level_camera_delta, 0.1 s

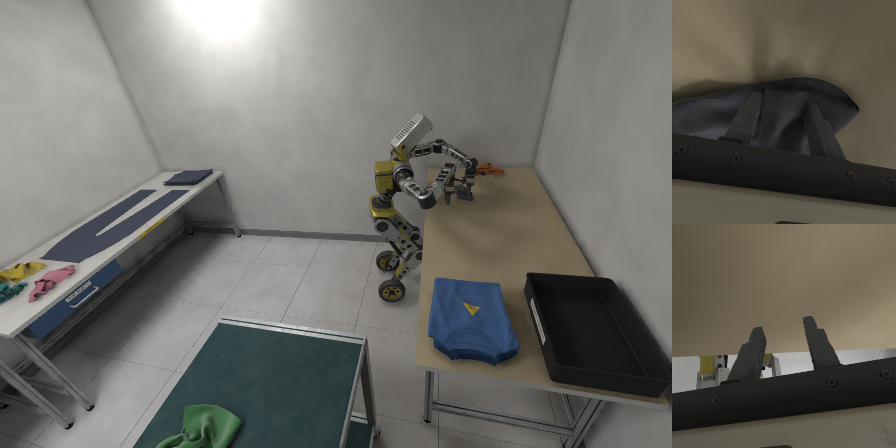R 546 982 1662, 0 100 0, -9 0 -100, 42. L 774 1090 1922, -3 100 -9, -30 -9 -95, 47. Base. Camera 1913, -7 54 84, 99 13 0

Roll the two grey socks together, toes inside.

R500500500 L500501500501500500496 B500500500
